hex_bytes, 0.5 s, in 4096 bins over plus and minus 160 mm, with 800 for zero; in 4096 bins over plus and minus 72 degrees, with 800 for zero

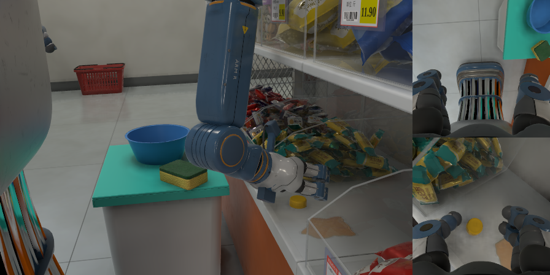R 153 306 675, 68 53 51, 70 -26 -66, 60, tips 0 -42 116, 15 40 117, -15 40 117. L -389 46 821, 0 100 0, 99 0 12, 115, tips 0 72 116, 15 -71 117, -15 -71 117. Camera 349, -1 30 96, 100 4 0

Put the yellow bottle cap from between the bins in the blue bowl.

75D7928A0800800800BFC8008A4802800771803800771803801800800800800800000800800800800800800800800800
